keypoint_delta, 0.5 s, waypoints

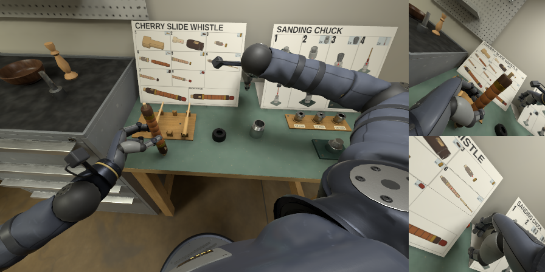R 163 361 540, 16 96 24, 20 -27 94, 31, tips 15 24 124, 23 70 125, 6 69 125, -10 40 66, -21 39 59. L -140 359 290, 81 25 53, 55 1 -84, 20, tips 15 -29 124, 23 -64 125, 7 -65 125, -10 -43 56, -22 -42 51. Base. Camera 1337, 0 79 62, 100 0 0

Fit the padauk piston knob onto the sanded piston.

R515529550502499506499503493t500504500i500498500m500498500r500500499l500500500 L500500500491500512508500487t501491498i500503498m499506498r500500500l501501501 B500500500
